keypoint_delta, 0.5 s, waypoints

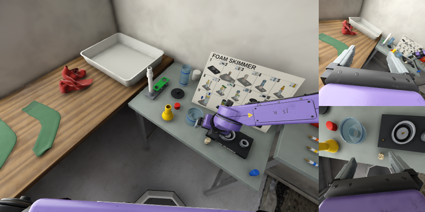R 218 572 295, 0 95 30, 93 11 -34, 94. L -521 400 112, 36 21 91, 91 -27 -30, 94. Base. Head 3 53. Camera 691, 0 80 60, 100 0 0

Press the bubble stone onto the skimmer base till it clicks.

R502501480527514492521490476 L500500500 B500500500
